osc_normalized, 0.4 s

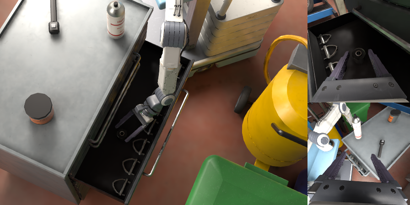R 618 -11 535, -12 73 -67, 99 0 -17, 80. L 655 651 45, 79 21 -57, 26 -97 0, 60. Camera 857 1172 1999, -18 -29 -94, -93 35 7

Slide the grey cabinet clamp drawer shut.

[0.000, 0.000, 0.000, 0.000, 0.000, 0.000, -1.00, -0.161, -0.041, 0.338, 0.002, 0.000, 0.005, -0.50]
